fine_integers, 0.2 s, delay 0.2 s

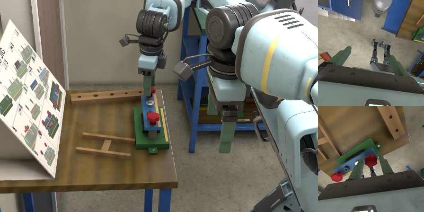R 373 -282 108, 0 0 -100, -29 -96 0, 46. L 285 230 335, 0 0 -100, 0 -100 0, 110. Base. Camera 486 960 876, -10 -83 -56, -100 9 5
37253,-28198,10778,31068,-4603,-7,4612,28460,22984,33546,31407,23,27,11000,0,0,0

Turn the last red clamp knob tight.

37258,-28204,10751,30061,9040,-29,4612,28463,23010,33520,31412,30,16,11000,0,6,0
